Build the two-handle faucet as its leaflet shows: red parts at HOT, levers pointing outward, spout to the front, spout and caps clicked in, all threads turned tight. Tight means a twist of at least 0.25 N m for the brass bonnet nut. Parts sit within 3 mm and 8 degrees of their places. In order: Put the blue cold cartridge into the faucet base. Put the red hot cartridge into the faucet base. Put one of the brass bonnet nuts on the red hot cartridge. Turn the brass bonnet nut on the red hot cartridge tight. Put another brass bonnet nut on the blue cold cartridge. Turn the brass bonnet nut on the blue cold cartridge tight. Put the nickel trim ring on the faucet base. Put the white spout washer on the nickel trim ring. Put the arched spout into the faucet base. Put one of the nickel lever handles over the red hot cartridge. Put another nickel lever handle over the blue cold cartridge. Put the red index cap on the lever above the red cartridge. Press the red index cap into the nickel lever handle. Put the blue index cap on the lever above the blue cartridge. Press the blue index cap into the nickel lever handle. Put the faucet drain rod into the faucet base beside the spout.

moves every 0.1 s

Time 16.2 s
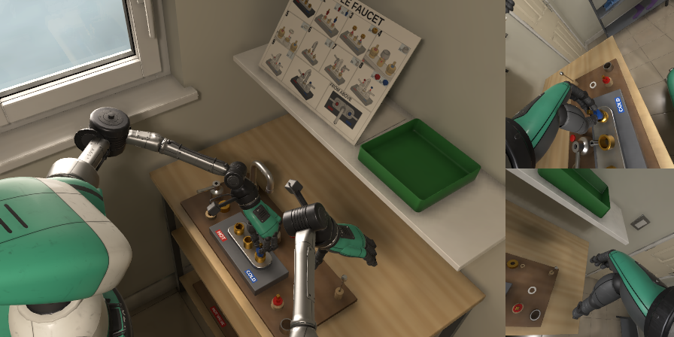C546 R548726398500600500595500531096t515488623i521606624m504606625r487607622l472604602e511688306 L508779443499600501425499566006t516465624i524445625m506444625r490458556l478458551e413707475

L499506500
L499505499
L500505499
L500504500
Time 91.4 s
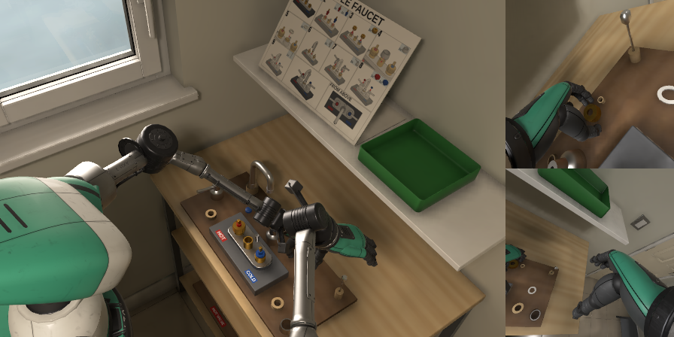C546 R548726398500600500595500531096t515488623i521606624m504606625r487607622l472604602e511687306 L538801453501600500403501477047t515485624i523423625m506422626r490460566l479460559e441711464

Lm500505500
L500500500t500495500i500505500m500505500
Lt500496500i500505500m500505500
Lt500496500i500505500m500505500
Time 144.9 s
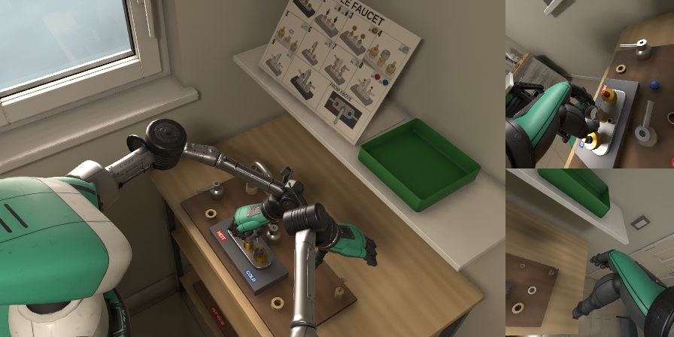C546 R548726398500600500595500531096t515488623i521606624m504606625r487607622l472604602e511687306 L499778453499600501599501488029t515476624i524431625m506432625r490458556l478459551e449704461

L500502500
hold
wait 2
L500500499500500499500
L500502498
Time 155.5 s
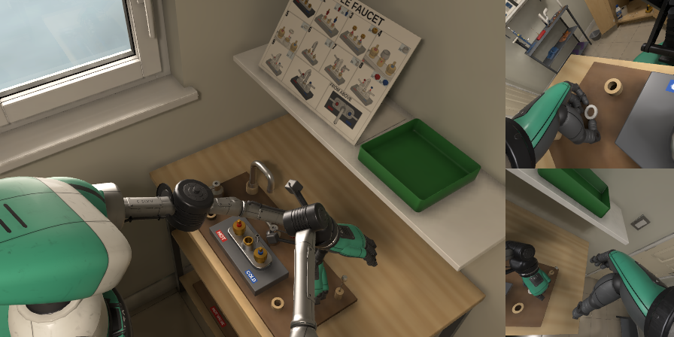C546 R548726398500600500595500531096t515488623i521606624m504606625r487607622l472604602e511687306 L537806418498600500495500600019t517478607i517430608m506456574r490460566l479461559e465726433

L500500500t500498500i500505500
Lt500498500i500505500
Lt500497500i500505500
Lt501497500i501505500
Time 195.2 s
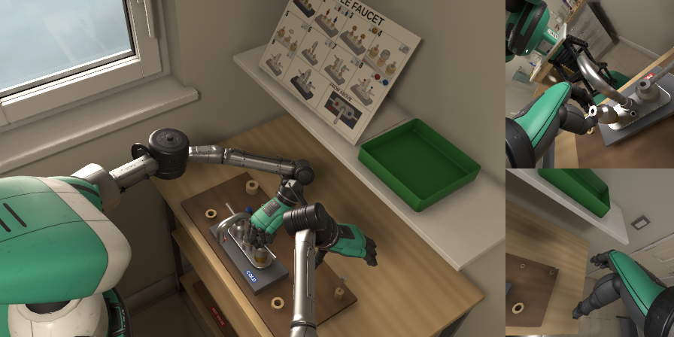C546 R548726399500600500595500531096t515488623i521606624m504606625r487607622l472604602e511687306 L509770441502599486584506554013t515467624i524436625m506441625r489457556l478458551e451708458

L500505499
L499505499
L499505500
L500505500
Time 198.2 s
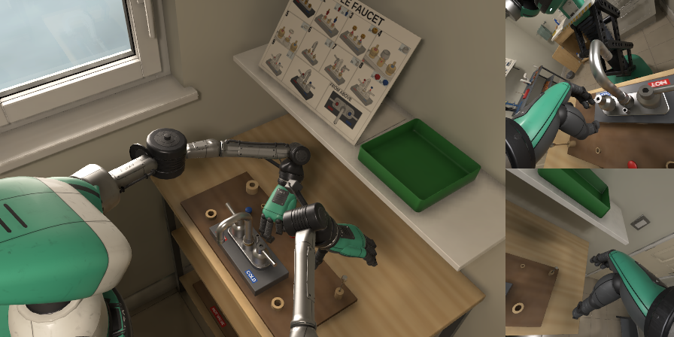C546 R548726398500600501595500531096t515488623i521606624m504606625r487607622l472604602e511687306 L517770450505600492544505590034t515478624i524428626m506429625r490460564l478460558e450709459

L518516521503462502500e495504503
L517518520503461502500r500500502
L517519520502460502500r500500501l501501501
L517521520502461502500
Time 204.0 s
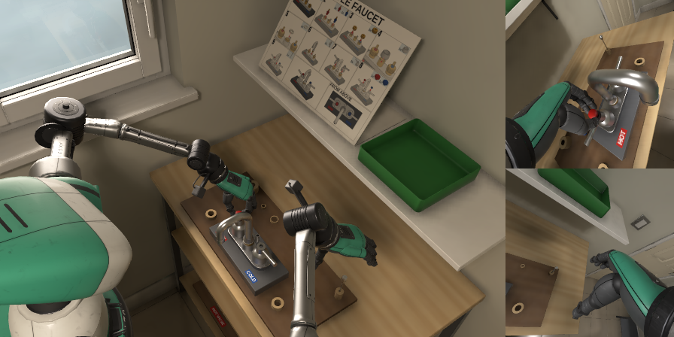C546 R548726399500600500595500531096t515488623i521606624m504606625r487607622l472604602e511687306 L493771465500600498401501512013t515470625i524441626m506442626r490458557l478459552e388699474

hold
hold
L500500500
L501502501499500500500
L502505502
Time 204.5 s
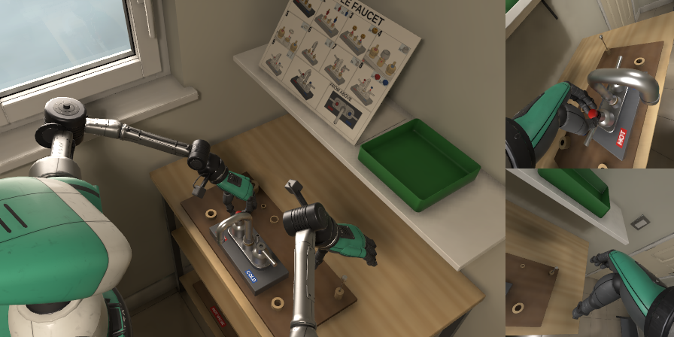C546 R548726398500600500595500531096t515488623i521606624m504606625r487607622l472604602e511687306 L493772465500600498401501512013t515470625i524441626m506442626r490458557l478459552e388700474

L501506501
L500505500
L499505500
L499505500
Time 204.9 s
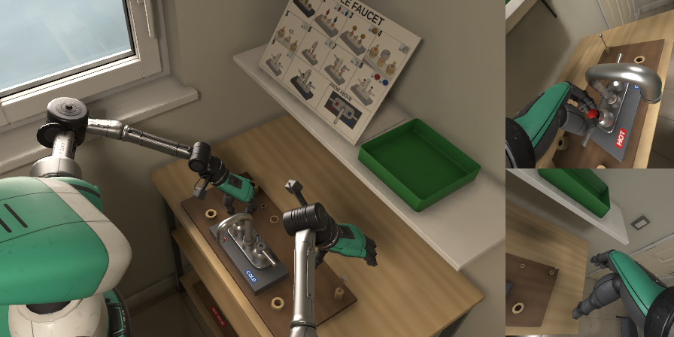C546 R548726398500600500595500531096t515488623i521606624m504606625r487607622l472604602e511687306 L493774466500600497401501512013t515470625i524441626m506442626r490458557l478459552e389700474

L500504500
L500503500
L500503500
L500500500
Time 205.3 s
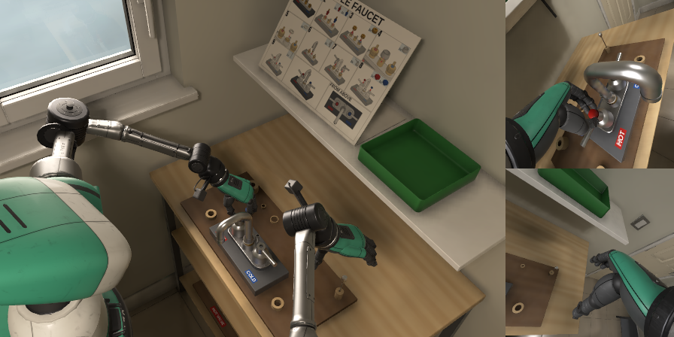C546 R548726398500600501595500531096t515488623i521606624m504606625r487607622l472604602e511687306 L493775466501600498401501512013t515470625i524442626m506443625r490458557l478459552e390700475

hold
L500500500
hold
hold
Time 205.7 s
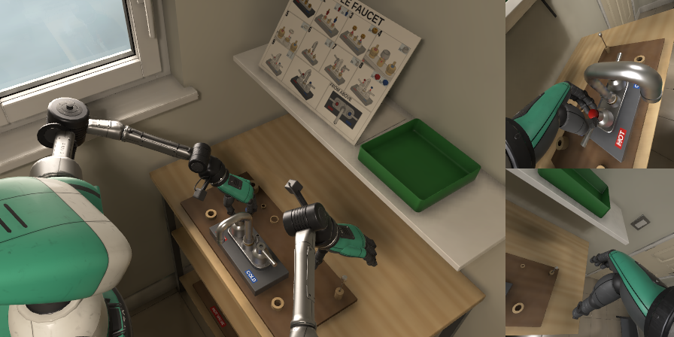C546 R548726398500600500595500531096t515488623i521606624m504606625r487607622l472604602e511687306 L493775466500600498401501512013t515470625i524442626m506442625r490458557l478459552e390700475

hold
Lt501493498i499504498m500503499
L500501500t500498500i500501500m500501500
L500500500t500501500i500499500m500499500
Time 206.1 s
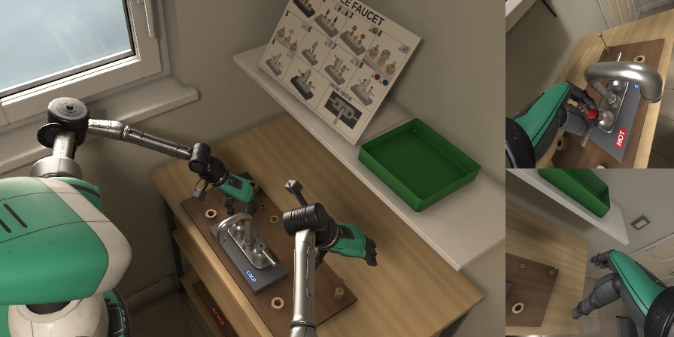C546 R548726398500600500595500531096t515488623i521606624m504606625r487607622l472604602e511687306 L493775466500600498401501512015t515472625i524441626m506442626r490458557l478459552e390700475

L500498500t500501500i500498500m500498500
L500495500t500501500i500498500m500498500
L499493500t500502500i500497500m500497500
L497492499499500499500t500505500i500493500m500493500r500501502l500501501
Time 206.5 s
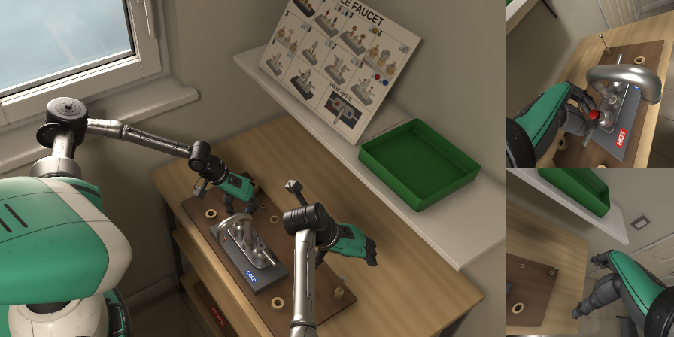C546 R548726399500600500595500531096t515488623i521606624m504606625r487607622l472604602e511687306 L493773466500600497401501512018t515473625i524439626m506440626r490458557l478459552e389700474

L495492499497500498500t500504500i500493500m500492500r500501504l501502503
L491494499494500497500t500501499l501501505
L487497498492500496500
L487500498493500496500t501498499r500500502l500500503
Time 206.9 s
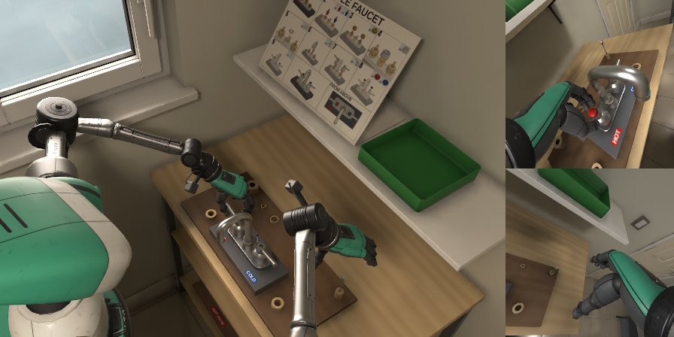C546 R548726398500600501595500531096t515488623i521606624m504606625r487607622l472604602e511687306 L489771465505599489401506512028t515475625i524432626m506432626r490459562l479460557e384699473

L490502498495500497500r500500502
L494503499497500498500r500500502l500500502
L498503500r500500502
L500505500r500500502
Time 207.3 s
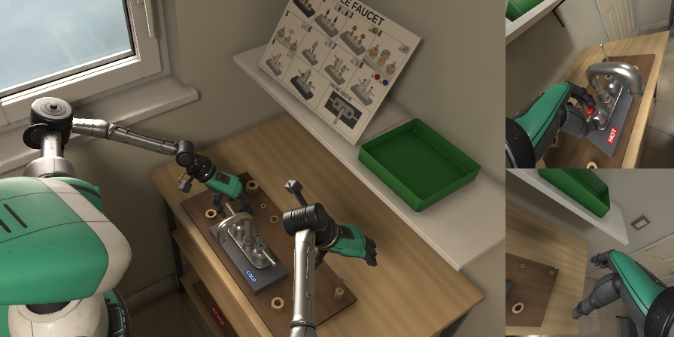C546 R548726398500600501595500531096t515488623i521606624m504606625r487607622l472604602e511687306 L487772464508599485401510511027t515474624i524432626m506432625r490459564l478461559e381698472

L500508500m501500500
L499510500r500500501
L498512500
L498513500499500502500
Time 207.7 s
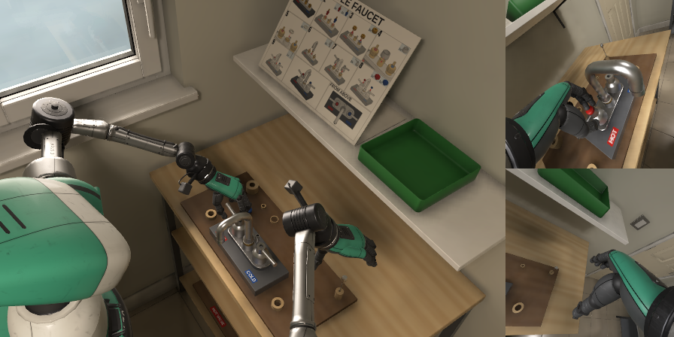C546 R548726398500600501595500531096t515488623i521606624m504606625r487607622l472604602e511687306 L488773464510599486401511511026t515474624i524432626m507434623r490459565l478461559e382698473

L498514500m500498503
Lm500497504
L496513500m499496505
Lm499494505
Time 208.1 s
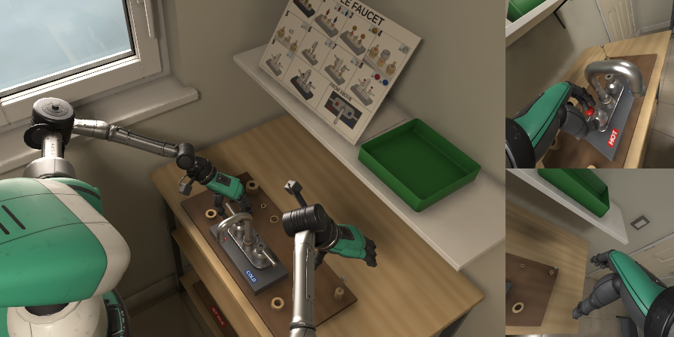C546 R548726398500600501595500531096t515488623i521606624m504606625r487607622l472604602e511687306 L488773464510598486401512511026t515474624i524432626m506435622r490459565l478461559e382698473

Lm499494506
L496511501t500503500i500497499m500490506
L494501504i500497500m500489507
L493491507m500488507
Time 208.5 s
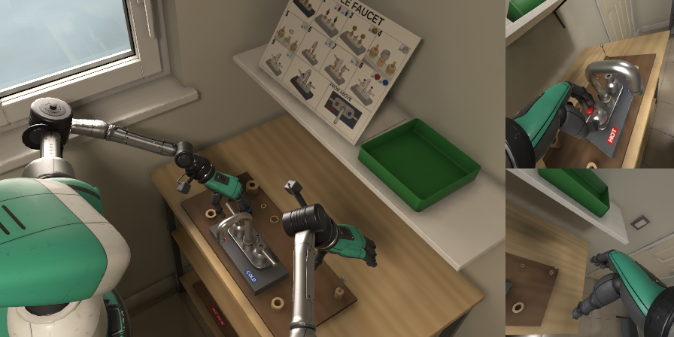C546 R548726398500600501595500531096t515488623i521606624m504606625r487607622l472604602e511687306 L487772465509599486401511511033t515477624i524429625m506429627r490459565l478461559e381698472

L496485509m500490505
L499482510500502502500m500498500
L504488514501504501500m500505497
L510497520502507501500m500506496
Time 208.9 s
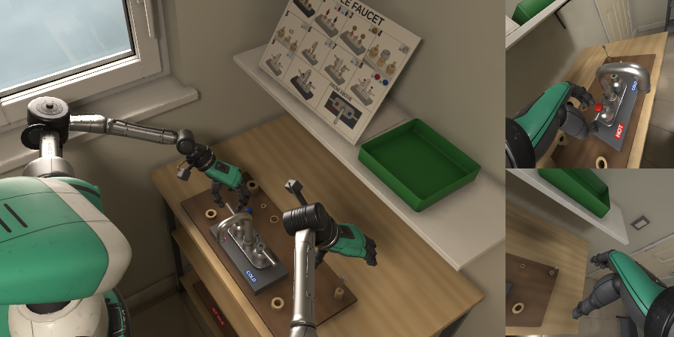C546 R548726398500600501595500531096t515488623i521606624m504606625r487607622l472604602e511687306 L487767470507599486402509515035t515477624i524429626m506426627r490459565l478461559e380698472

L516508528503511502500m500505497
L520516534504515502500
L521523536506518502500
L519529533507520501500
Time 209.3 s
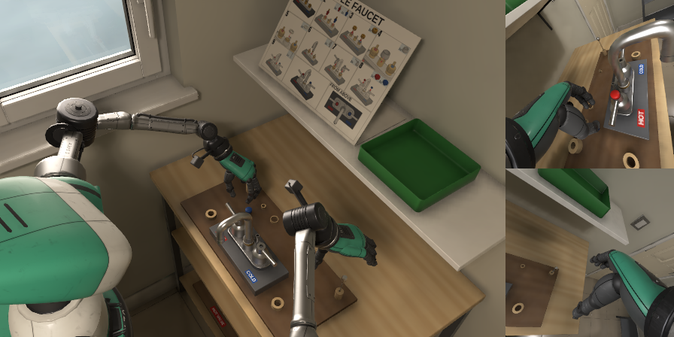C546 R548726399500600500595500531096t515488623i521606624m504606625r487607622l472604602e511687306 L495774484501600491407504537033t515477624i524429626m506429625r490459565l478461559e395701475

L516534527507520501500
L512536522506518500500
L508535514505513500500e534514496
L504531508504509500500
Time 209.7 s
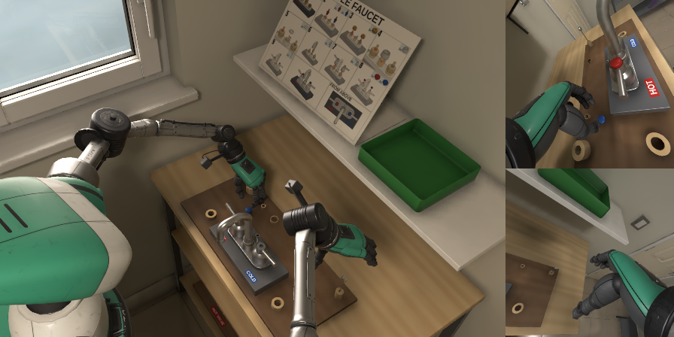C546 R548726399500600500595500531096t515488623i521606624m504606625r487607622l472604602e511687306 L499789491499600497418501558033t515477624i524429626m506429625r490459565l478461559e412708475

L501521504
L499514501501502500500
L500506500
L500502500
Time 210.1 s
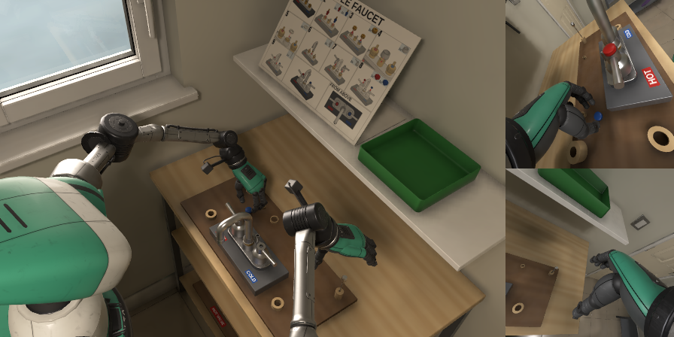C546 R548726398500600500595500531096t515488623i521606624m504606625r487607622l472604602e511687306 L500794492500600499420500560033t515477624i524429626m506429625r490459565l478461559e417711474

hold
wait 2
L500504500
L500509501
L500513501500500499500
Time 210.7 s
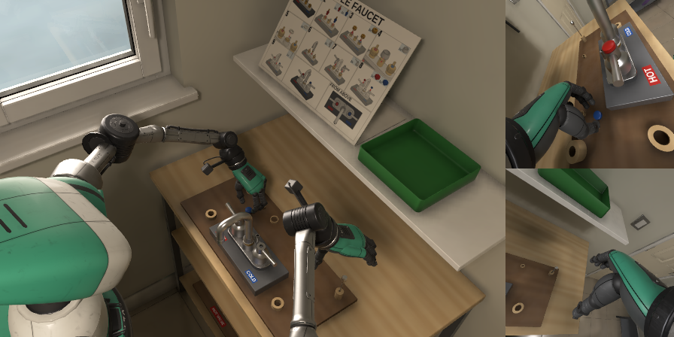C546 R548726398500600500595500531096t515488623i521606624m504606625r487607622l472604602e511687306 L500796492500600499420500560033t515477624i524429626m506429625r490459565l478461559e417712473

L499515500
L499512500
L500508500
L501504500
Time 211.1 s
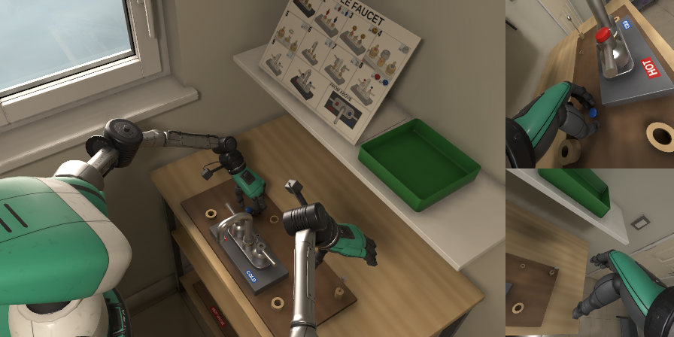C546 R548726399500600500595500531096t515488623i521606624m504606625r487607622l472604602e511687306 L500801493500600499420501560033t515477624i524429626m506429625r490459565l478461559e419714472

hold
hold
hold
Lt500496500i499506500m500505500
hold
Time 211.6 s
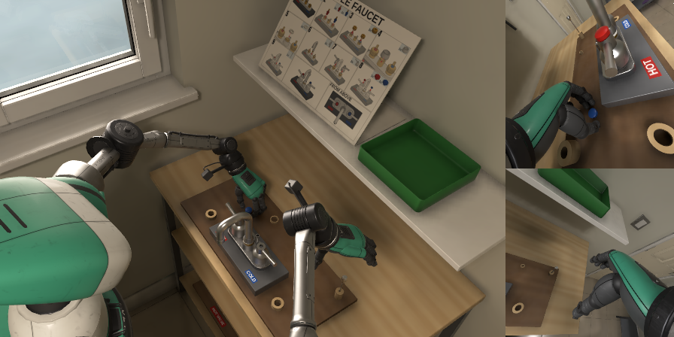C546 R548726398500600501595500531096t515488623i521606624m504606625r487607622l472604602e511687306 L500801492501600499420501560030t515476624i524430626m506432625r490459565l478461559e419715472

Li500507499m500505500
Lt500496500i500508499m500505500
Lt500496500i500507499m500505500
Li500505500m500505500
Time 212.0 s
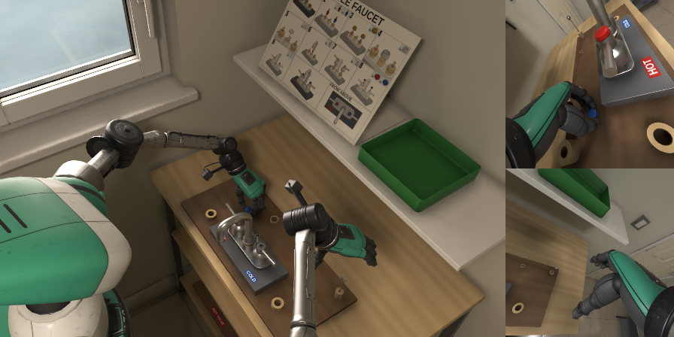C546 R548726398500600501595500531096t515488623i521606624m504606625r487607622l472604602e511687306 L500801493500600499420501560019t516472624i524439625m506438625r490459565l478461559e419715472

Lt499496500i500504500m500505500
Lt499496500i500505500m500505500
Lt499500500i500499500m500505500
Lt500497499i499501499m500501499
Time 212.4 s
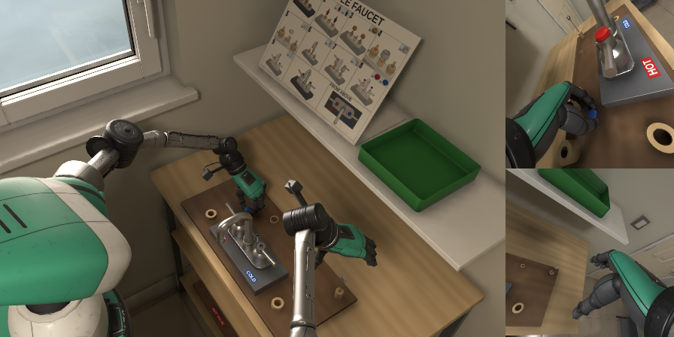C546 R548726398500600501595500531096t515488623i521606624m504606625r487607622l472604602e511687306 L500801492500600499420501560016t515472625i524440626m506442626r490459565l478461559e419715472

Lt500492498i499503499m500502499r500500499l501500499
Lt500490498i499504499m500502498r500500497l501500497
L500498499t500491498
L501492499500501500500i499504499r500500497
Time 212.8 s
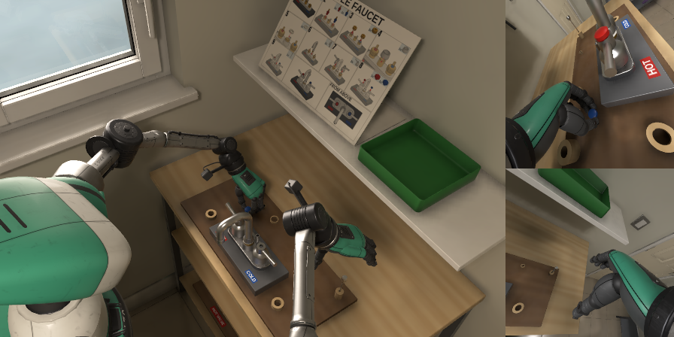C546 R548726399500600500595500531096t515488623i521606624m504606625r487607622l472604602e511687306 L499800492500600499420501560014t515470624i524441625m506441625r490459563l479461557e419715472

L507486496500504500500m500503499r500500497l500500498
L514482491500508500500l500500498
L521480483500514500500
L525478477500520500500r500499497l501499498e529495493
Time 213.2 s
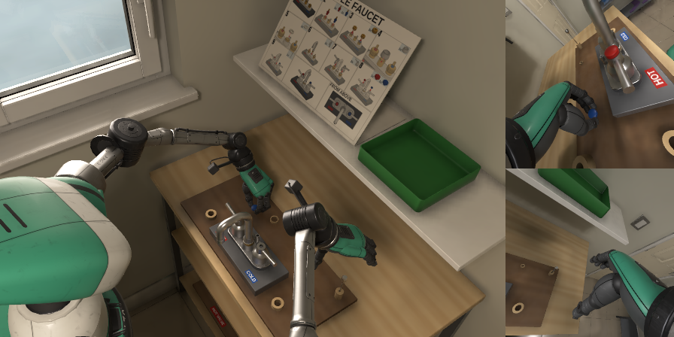C546 R548726398500600500595500531096t515488623i521606624m504606625r487607622l472604602e511687306 L506793488500600499430501571014t515470624i524441626m506441625r490460560l479460555e423713472

L527476472500525500500
L525476470500528501500
L519477467501530501500m500504498r500499499l500499499
L515478466501531500500
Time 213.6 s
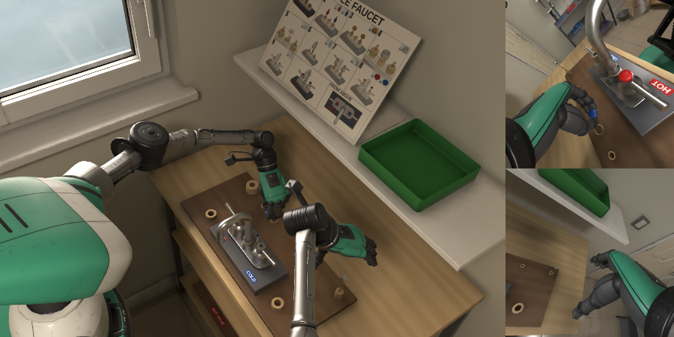C546 R548726398500600500595500531096t515488623i521606624m504606625r487607622l472604602e511687306 L514785477500600500459500591014t515470624i524441626m506441625r490459558l479459553e437711467

L510478464500531500500
L505479463500531501500e523490488
L500479462500531501500e516488492
L495480461500530501500e510488496
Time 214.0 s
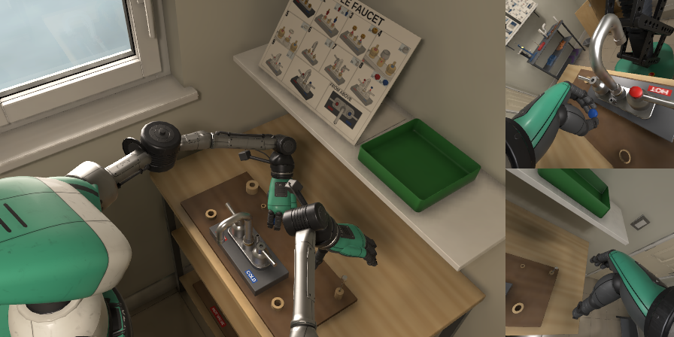C546 R548726399500600500595500531096t515488623i521606624m504606625r487607622l472604602e511687306 L517776462500600500502500600014t515470624i524441626m507442625r490458558l479459553e445707463

L490483461500528501500
L485484463499525501500
L483489467499520501500
L483494473499514501500
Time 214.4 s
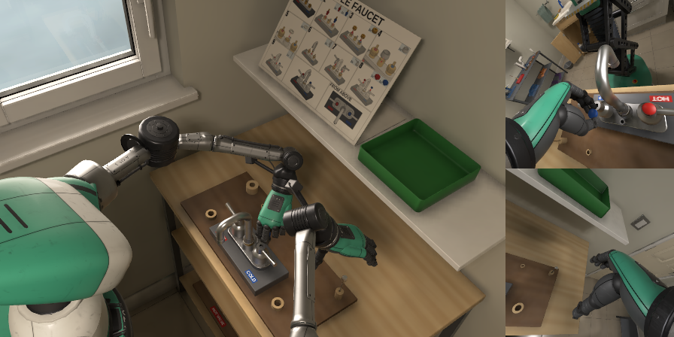C546 R548726398500600500595500531096t515488623i521606624m504606625r487607622l472604602e511687306 L511769445500600501540499591014t515470624i524441626m507442625r490458558l479459553e445704464

L487500482500508500500
L493506492500504500500
L498507497
hold
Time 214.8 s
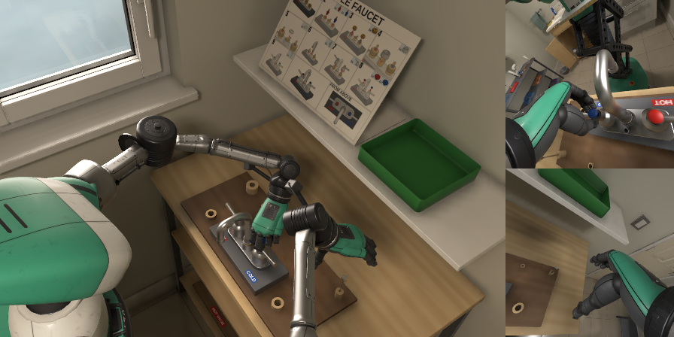C546 R548726398500600500595500531096t515488623i521606624m504606625r487607622l472604602e511688306 L508771442500600501546499589014t515470624i524441626m507442625r490458558l479459553e443704465

hold
hold
L499500500
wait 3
L500500499501500501500
